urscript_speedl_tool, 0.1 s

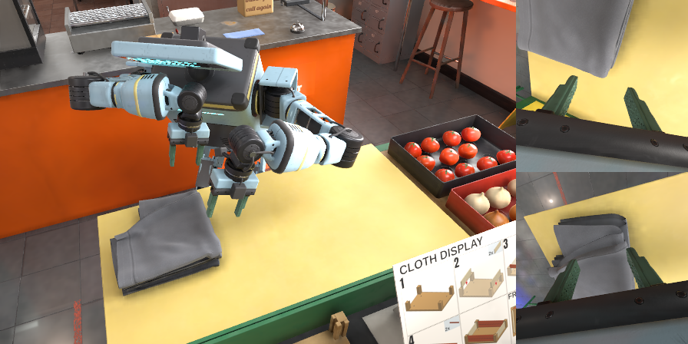R -240 709 915, -22 97 -10, 91 24 35, 68. L -109 718 709, -32 94 -13, 88 34 34, 69. Base. Camera 1702, -2 64 77, 100 3 0

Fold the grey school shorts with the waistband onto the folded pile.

speedl(in_tool([0.117, -0.147, 0.007, -0.14, -0.03, 0.01]), a=5) # right
rq_move(82) # right
speedl(in_tool([0.040, 0.091, -0.054, -0.13, 0.00, 0.00]), a=5) # left
rq_move(82) # left
set_base([0.000, 0.000, 0.00])
